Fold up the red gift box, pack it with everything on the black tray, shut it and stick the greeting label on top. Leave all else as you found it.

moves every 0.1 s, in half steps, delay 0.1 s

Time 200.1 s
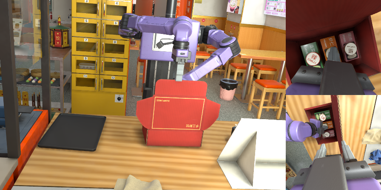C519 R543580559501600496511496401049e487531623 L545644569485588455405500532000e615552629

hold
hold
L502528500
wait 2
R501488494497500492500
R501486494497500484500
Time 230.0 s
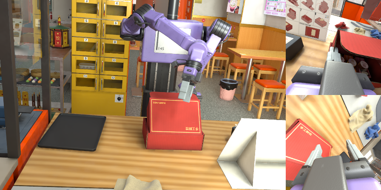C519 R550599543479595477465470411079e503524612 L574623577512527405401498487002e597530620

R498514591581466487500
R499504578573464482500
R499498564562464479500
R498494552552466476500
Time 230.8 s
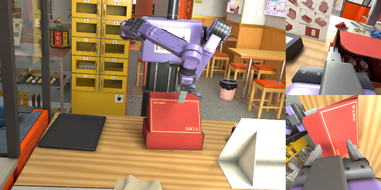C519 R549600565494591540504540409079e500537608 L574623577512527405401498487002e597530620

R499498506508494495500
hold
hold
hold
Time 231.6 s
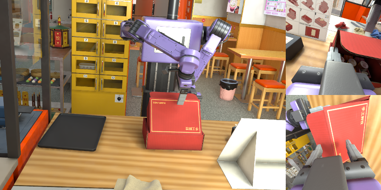C519 R549607570495590543509543410076e497538607 L574623577512527405401498487002e597530620

R498546522490500499500
L500502498500500500515
R500508504 L500500498502500500514
hold
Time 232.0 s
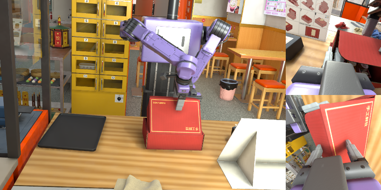C519 R549613573496592539509539408076e493537606 L574623577512527405401498487017e596530620

hold
hold
hold
L500500504
L500494528
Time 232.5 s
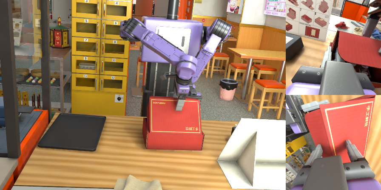C519 R549613573496592539509539408076e493537606 L574623577512528405401498487016e597530620

L502490552502500502500
R500504500498500498500 L509498553509502509500
R500504502496500498500 L515512537517504517500
R500506502494500499500 L521526514526506522500
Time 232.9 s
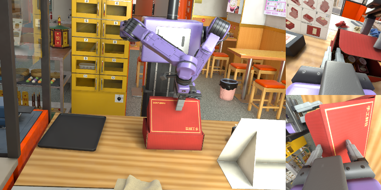C519 R549613573496592538509538408076e492536606 L574622584510531405401496488016e598528620

R500506500494500501500 L524534504530508526500
L526540498530508528500
L524542498530508528500
L516550499524506522500e583524507
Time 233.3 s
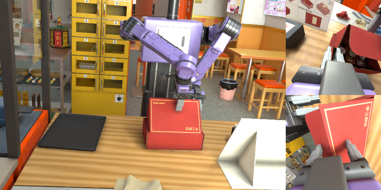C519 R549614573496593536509536407076e491535606 L578628585501547412402483490016e615527621

L508554499
L502550500506502505500
L500538500
L498522500
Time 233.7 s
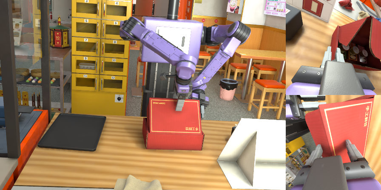C519 R549614573496593536509536407076e491535606 L580637585495554416403476490016e620533620

L498514502
hold
hold
R500512500484500497500
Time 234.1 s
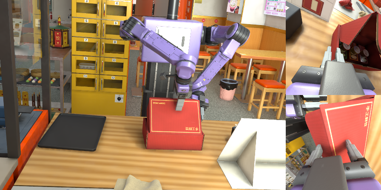C519 R549614573496593535509536407076e491535606 L580637585495553415404475490016e620534620

R500520502468500497485
R500526502455500496500
R500526502451500494491e458454508
R500528500451500494500
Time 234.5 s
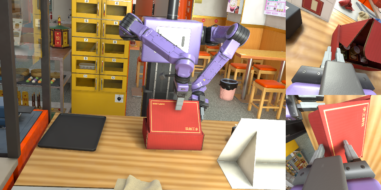C519 R549616574498598518510518402053e485528607 L580637585495553415404475490016e620534620

R500532500451500494500
R498536500451500496500
R498538502451500496495
R498542504450500496500e536456519
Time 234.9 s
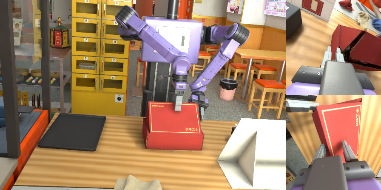C519 R548621576501599490510490401049e484521610 L580637585495552415404475490016e620534620

R499546508451500496500e554462520
R497550510453500496500e568470520
R499550510457500496500e574486516
R498538504470500497500e555498509
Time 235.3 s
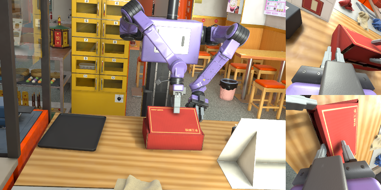C519 R548629578504593463509463408049e493515613 L580637585495553415404475490016e620534620

hold
hold
hold
hold
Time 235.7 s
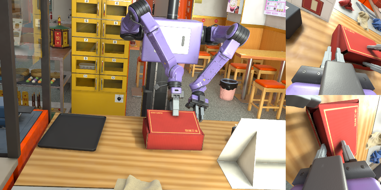C519 R548632579505589454509454412049e497515613 L580637585495553415404475490016e620534620

R497510494510502503500
R496520496522500504503 L502508502
R494528504530500503500 L514482501
R495534510534500503521 L530452499506500499524
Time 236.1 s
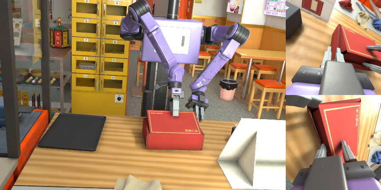C519 R548634580504592461509461408052e496517612 L580637585495553415404475490016e620533620

R495534516534502503500 L558428501503494508500
R500534518532502503500 L581426509500488520500
R499534514526500504500 L590450518497480534500e611466559
R501530506520500502500 L588474521496474545500e616500560
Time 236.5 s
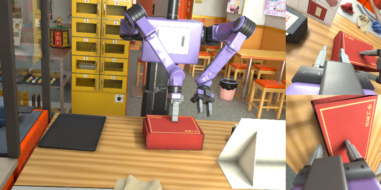C519 R547639582502598479509479403072e492524609 L590626586495554416406469486040e634522628

R500522502 L580492519496470550500
R500506500 L578498517496468552500
R498478498504504500500 L576502518497466554500
R495446492504510500464e474472506 L578502517495466555500
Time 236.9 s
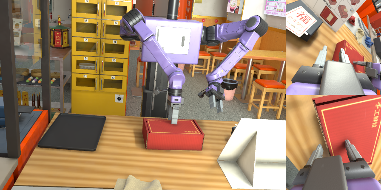C519 R547641583502599485510485402072e491526608 L604624589494551414423443472040e652525639

R490428481504526498500 L576502520495466555500
R484434473504540498500 L576500522494468553500
R477450466506552497500 L576498524494468553500
R477462462506556497500 L578500521496468552500
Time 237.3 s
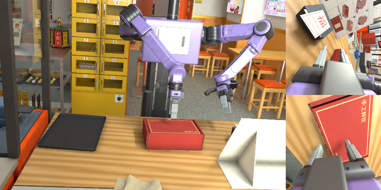C519 R545631580501599487494487401072e486520610 L617624593496547412452422461040e666530654

R477468460506558497500 L578502519496468552500
R477468460504558496500e490488505 L574508518496468552500
R477468460504556496500e488492503 L562536517496472545500
R477468462504556496500e490492503 L547562514497478534500
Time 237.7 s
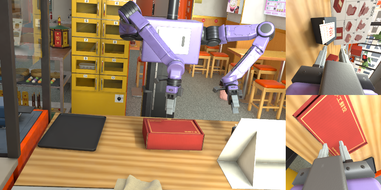C519 R541625573499600490460490409036e484517611 L630625596498544410486411457040e674534670

R477470460504556498500e494492503 L529558512498488520500e514562529
R479470460504558498500 L516534505e508536517
R479470460506558497500
R477468462506558496500
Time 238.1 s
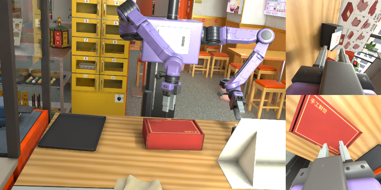C519 R538619566498600493432493427036e484516611 L635634598500542409500409458040e676542674

R477468462504556496500
R477468462504556496500
R479470460504556498500
R479468460504556498500
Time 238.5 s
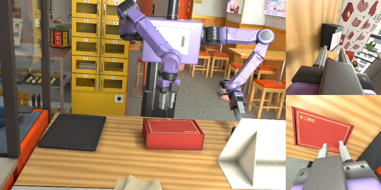C519 R534614559499600497411497454036e484515612 L635633598500542409500409458040e676542674

R479468462504556498500
R479470464504554496500
R486480475504538496500
R491490487502520498500
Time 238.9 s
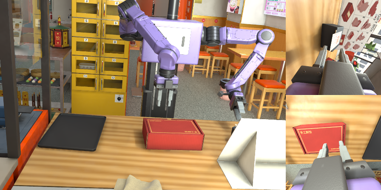C519 R530609553500600499401500485036e484515612 L635633598500542409500409458040e676542674

R498498496
hold
hold
hold
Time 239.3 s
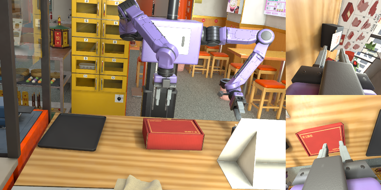C519 R530608552500600500400500490036e485515612 L635633598500542409500409458040e676542674

L500508480
L500518458500498500500
L501524440
L499526438
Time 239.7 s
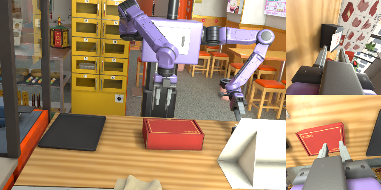C519 R530608552500600500400500490036e485515612 L635635594500542409500409458040e674543667

L498520450
L497514466
L498506482
hold
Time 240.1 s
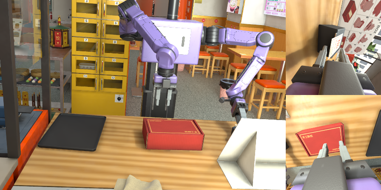C519 R530608552500600500401500490036e485515612 L635639585501542409501409458040e671544659

hold
hold
L500500500500500500460
hold
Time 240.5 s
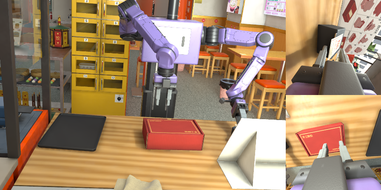C519 R530608552500600500401500490036e485515612 L635639585501542409501409458031e671544659

hold
hold
hold
hold
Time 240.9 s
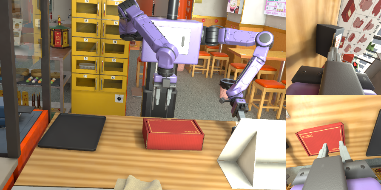C519 R529608552500600500401500490036e485515612 L635638584501541409500409459000e671544659

L500506502
L500496498
L501486494
L501474490
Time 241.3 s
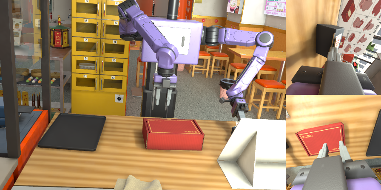C519 R530608552500600500401500490036e485515612 L635637584501542409500409458000e671543660

L501462484
L498456482
L500450480
L500448480
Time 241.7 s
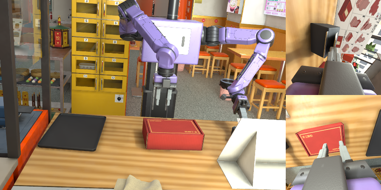C519 R530608552500600500401500490036e485515612 L635630581501542409501409458000e672539663

L500448480
L500446478
L500448480
L499464486
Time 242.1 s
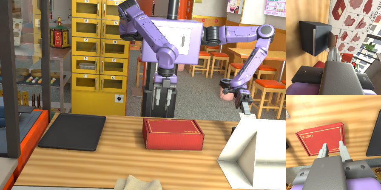C519 R530608552500600500401500490036e485515612 L635621578501542409501409458000e673534666

L499482492
hold
hold
hold
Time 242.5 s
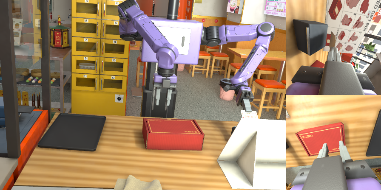C519 R530608552500600500401500490036e485515612 L635619577501543409501409457000e673532667

hold
L460496497
R498498502 L417494495500498500500
L383492494500496500500
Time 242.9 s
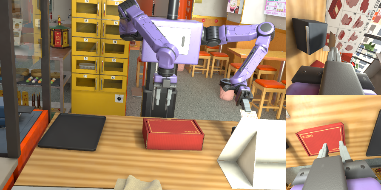C519 R530608552500600500401500490036e485515612 L630619576501542409501409458000e671532662

L375494493
L373494493502496500500
L375494495
R502500500500500502500 L375494495500496500500
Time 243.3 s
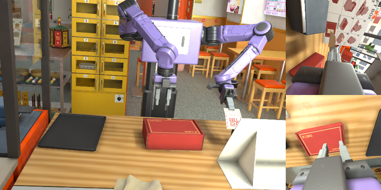C519 R529608552500600500401500490036e484515612 L609617575503543410502410457000e659531644

R500500500 L375494495
L375496493500496500500
L373498493
L375500493500498500500
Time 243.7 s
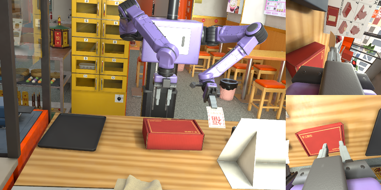C519 R529608552499600500400499490036e485515612 L588617573505543410503410457000e642532629

L375502495500498500500e397528447
Re492504497 L377504494500496500500e396532455
L375506495
L375508495500496500500
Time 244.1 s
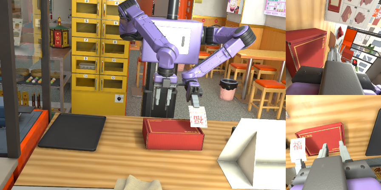C519 R529608552499600500401499490036e484515612 L566617572507542410503409458000e624537621

L375508495
L377508494500498500500
L383506494500498500500
L417504497
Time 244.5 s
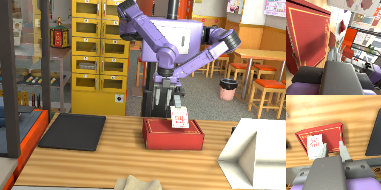C519 R529608552499600500401499490036e484515612 L545619571509542410504409458000e606543618

hold
hold
L500500500500500502500
hold
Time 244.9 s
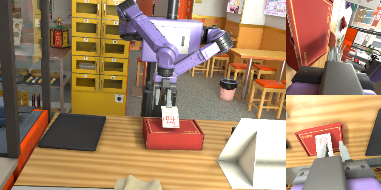C519 R529608552499600500401499490036e484515612 L540619571510542410504409458000e601544618

hold
L500514500
L500528500
L500540502
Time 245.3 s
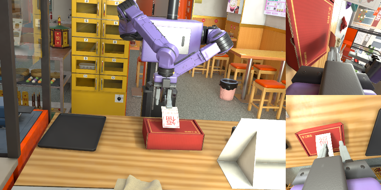C519 R529608552500600500401500490036e484515612 L540621571510543410505409458000e601546618

L501542506
L499540512
L499538516
L500538518
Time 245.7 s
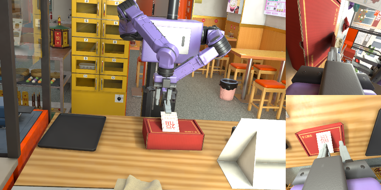C519 R529608552499600500401499490036e484515612 L540628572510542410505409458000e598550618

L500540518
L497540516
L499538512
L499526508
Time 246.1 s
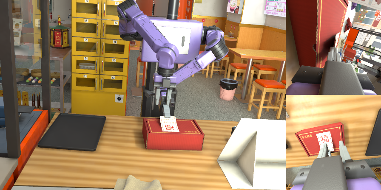C519 R529608552499600500401499490036e484515612 L540635575510542410504409458000e596555619

L500514504500500500514
L500500502500500500510
L500494500
L500496500
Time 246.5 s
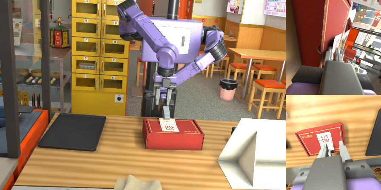C519 R529608552499600500401499490036e484515612 L540636575510542410504409458010e595556619

L500496504
L498494528
L495494555e488494501
L492494575
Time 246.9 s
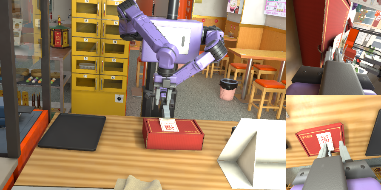C519 R529608552499600500401499490036e484515612 L539635579509542410505409458010e595555619

R502504502 L491500581
R518532504 L492514573e474512506
R537562507 L493530557e481538510
R551588512 L496552528e493554511
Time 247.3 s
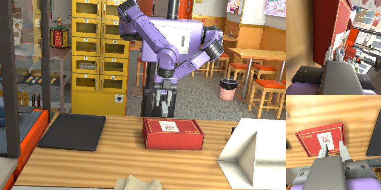C519 R532612553500600500401500490036e486518611 L538637591509542410504409458010e590557620

R555594511 L502564502
R549594510500498498500 L504552482
R539588509 L504530472
R523582506 L502510478
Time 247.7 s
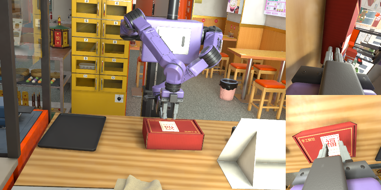C519 R540628554500600501401500489036e494528608 L538646590510542410505409458010e590564621

R510572503
R504548502
hold
hold
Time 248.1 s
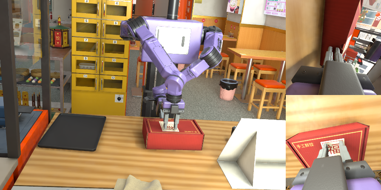C519 R542637555500600500401500489036e497535607 L538646589510542410504409458010e591565621

hold
R500508500
R500516500
R498516504
R499510510
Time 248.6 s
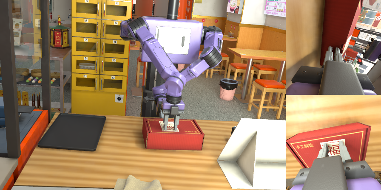C519 R542639555500600500401500489036e497536607 L538646589510542410504409458010e591565621

R496508526
R495510541
R494510553 L500500498
R495510559
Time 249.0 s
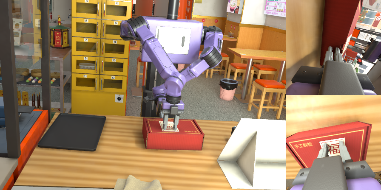C519 R541639558500600499401500489036e497531608 L538646589510542410505409458010e591565621

R493510557e490476503
R495510557e490476505
R495510557
R495510559
